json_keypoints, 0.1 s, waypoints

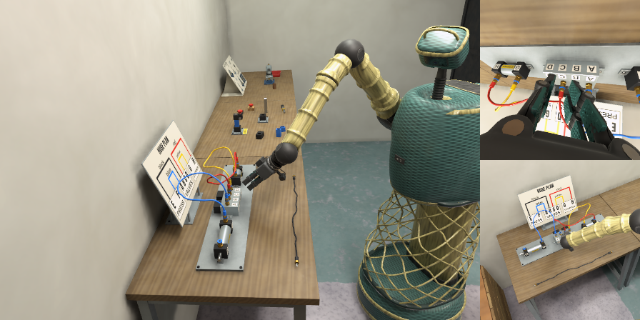R 887 -79 1015, 50 -50 -71, 71 70 1, 27. Base. Camera 1264 1141 1793, -24 -85 -46, -95 31 -8
{"arm": {"points": [827.4, -19.8, 1100.2, 870.5, -96.0, 1014.8, 904.1, -62.8, 1015.2]}, "base": [0.0, 0.0, 0.000]}

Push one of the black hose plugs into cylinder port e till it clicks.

{"arm": {"points": [828.2, -17.6, 1099.5, 871.5, -94.1, 1014.4, 905.1, -60.9, 1014.8]}, "base": [28.8, 1.0, 0.074]}
